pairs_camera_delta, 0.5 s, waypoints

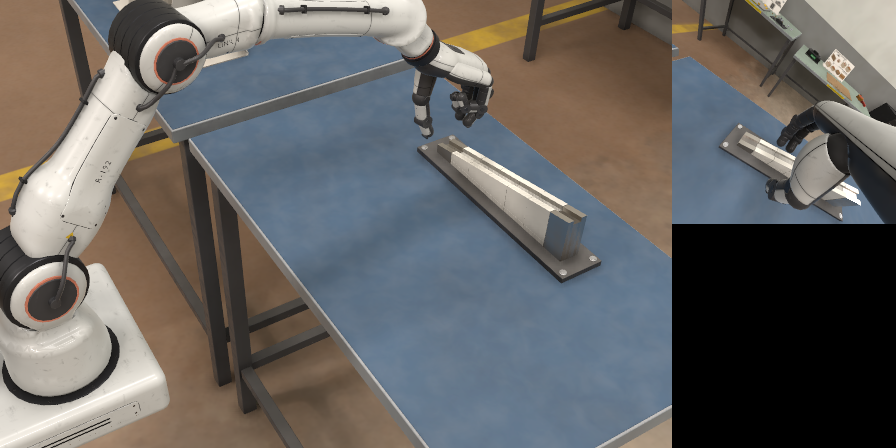R 202 -188 1584, 2 75 66, 86 -35 36, 60, tips 21 26 176, 34 107 178, 10 107 178, -14 57 93, -30 55 84. Base. Camera 1050, 0 -75 -66

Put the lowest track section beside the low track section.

position x=-40 y=+18 z=-26 rotation rx=-0.5 ry=-0.5 rz=+0.4 thumb thumb_x=+0 thumb_y=-1 thumb_z=+0 ring ring_x=+0 ring_y=+0 ring_z=-1 little little_x=+0 little_y=+0 little_z=+0 | base forward=+0 left=+0 turn_left=+0.0
